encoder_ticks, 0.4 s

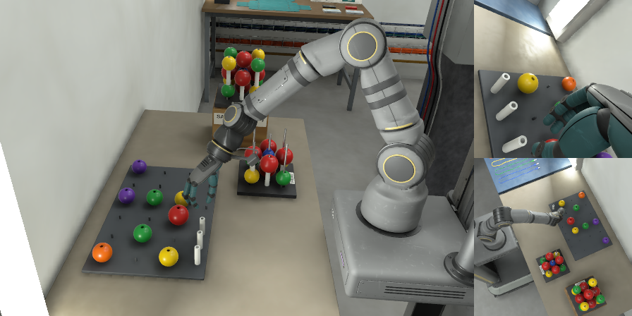R joints 29 24 17 114 51 27 -93, 499 -14 107, 0 0 -100, 81 58 0, 22, tips 12 22 105, 18 57 105, 4 57 105. Torso joints 571. Base. Camera 396 811 747, 3 -85 -53, -100 -6 4
2379,2323,2247,3344,2627,2356,989,22,12,22,105,18,57,105,4,57,105,571,0,0,2048

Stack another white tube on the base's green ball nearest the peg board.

2386,2337,2257,3348,2642,2339,966,22,12,22,105,18,57,105,4,57,105,571,0,0,2048
